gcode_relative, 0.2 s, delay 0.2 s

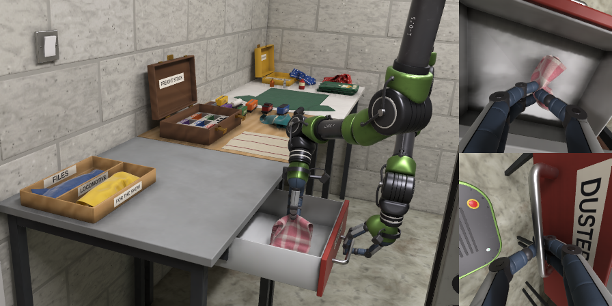R 173 43 692, 67 -1 -74, 74 0 67, 0, tips 0 2 142, 12 4 146, -12 6 146. L 335 79 788, 0 2 -100, -18 98 2, 0, tips 0 8 145, 12 -4 146, -12 -4 147. Base. Camera 83 1296 1381, 33 -89 -33, -93 -37 5

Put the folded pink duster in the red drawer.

T2 G91 G1 X-0.2 Y-9.2 Z0.2 A0.0 B0.0 C-1.0 S0.4
